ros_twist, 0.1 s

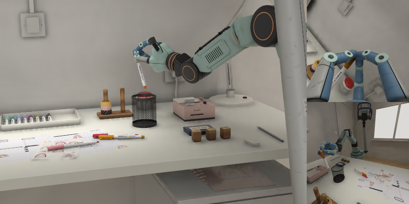R 803 306 238, 85 51 16, 46 -85 25, 0, tips 0 -10 145, 3 1 141, -6 8 145. Camera -855 698 423, 95 -25 -21, -26 -97 -2

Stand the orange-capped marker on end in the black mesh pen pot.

twist: {linear: {x: -0.058, y: 0.008, z: 0.001}, angular: {x: 0.00, y: 0.00, z: 0.00}}
gripper: {position: 0.000}
thumb: {thumb_x: 0.000, thumb_y: 0.000, thumb_z: 0.000}
index: {index_x: 0.000, index_y: 0.000, index_z: 0.000}
middle: {middle_x: 0.000, middle_y: 0.000, middle_z: 0.000}
